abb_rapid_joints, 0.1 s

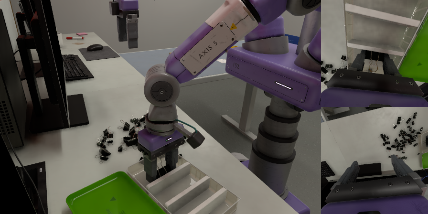R joints -6 37 -8 83 -18 62 9, 526 -205 258, 0 0 -100, 0 100 0, 94. L joints 4 70 5 69 -35 46 -51, 567 143 20, 0 0 -100, 96 26 0, 50. Torso joints 234. Camera 756 554 424, -37 -81 -45, -91 41 0
T_ROB_R: MoveAbsJ [-6.4,36.7,-7.8,83.2,-17.6,61.6,8.7], vmax, fine, tool0;
T_ROB_R: g_MoveTo 94.0;
T_ROB_L: MoveAbsJ [3.9,69.8,4.6,69.2,-35.3,46.0,-51.0], vmax, fine, tool0;
T_ROB_L: g_MoveTo 50.1;
Set_torso [234.3];

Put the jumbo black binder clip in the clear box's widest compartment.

T_ROB_L: MoveAbsJ [3.9,70.2,4.7,69.1,-35.5,45.7,-51.3], vmax, fine, tool0;
T_ROB_L: g_MoveTo 66.1;
